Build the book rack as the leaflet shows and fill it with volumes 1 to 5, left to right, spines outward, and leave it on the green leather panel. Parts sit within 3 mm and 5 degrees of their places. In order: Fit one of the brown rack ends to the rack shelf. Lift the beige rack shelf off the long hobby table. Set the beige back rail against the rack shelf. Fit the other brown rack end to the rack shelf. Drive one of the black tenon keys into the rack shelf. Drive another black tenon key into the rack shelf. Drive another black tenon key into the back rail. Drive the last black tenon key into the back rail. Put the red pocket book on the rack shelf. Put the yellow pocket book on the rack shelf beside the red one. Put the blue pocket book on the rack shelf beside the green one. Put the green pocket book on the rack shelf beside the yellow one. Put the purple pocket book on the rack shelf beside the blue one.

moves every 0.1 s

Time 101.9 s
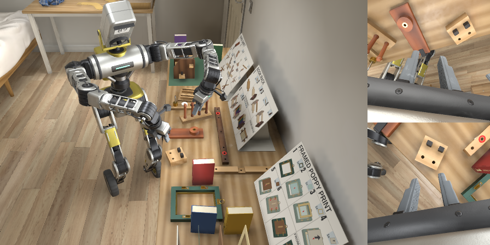C540 R478715484523593527585494448034e401667501 L515706520472596508447492415034e528658588

R482500491 L494513489499507498500
R478500488 L490522481498512496500
R481500490 L487528476497515495500
R489500494 L485534471496518494500
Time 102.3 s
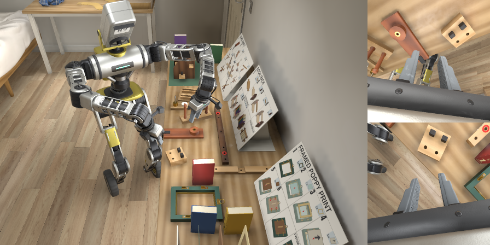C540 R471715480523593527585494447034e393667497 L512712514477597509437492423034e524662580

L484537468496520494500e479513468
L483539467496520494500
L483538467496520494500
L484535470496519494500
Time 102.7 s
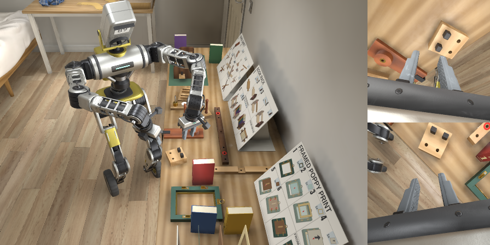C540 R469715479523593527585494448034e392667497 L504730499489599509415496448034e514669566

L486531473496516495500
L490523480497512496500
L493515487498508497500
L497507493498504498500
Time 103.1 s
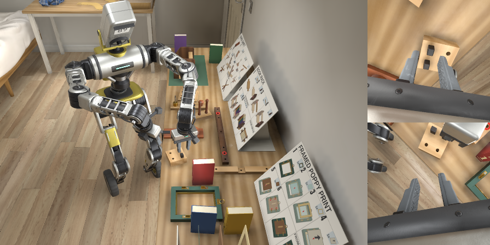C540 R469715479523593527585494448034e392667497 L499740490497600506406499465034e505675558

hold
hold
L500500500
L500501500
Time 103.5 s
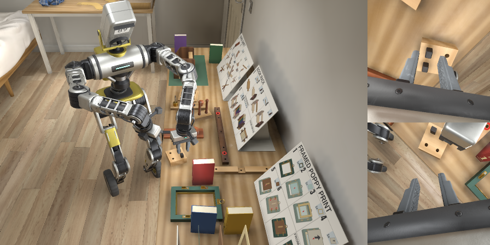C540 R469715479523593527585494448034e392667497 L499741490498600505406500466034e505676558

L499506501
L499511501
L499516502
L498518502e501506500
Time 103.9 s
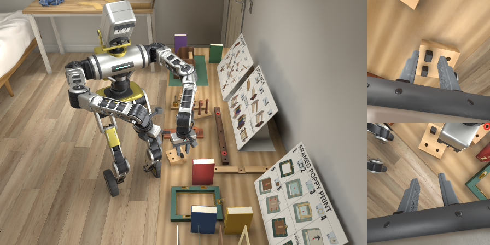C540 R469715479523593527585494448034e392667497 L499746490498600505406500466034e505678558

L498517503500499500500e501504501
L498512502
L500507501
hold
